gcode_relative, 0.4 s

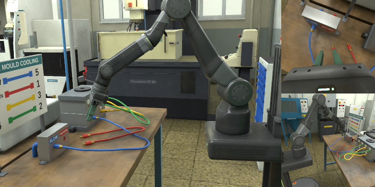R 675 111 143, 38 15 -91, 36 -93 0, 30. Base. Camera 278 1255 527, 14 -96 -23, -99 -14 -3

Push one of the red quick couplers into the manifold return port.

G91 G1 X5.3 Y-28.3 Z-54.6 A0.7 B-1.0 C9.8 S33.5
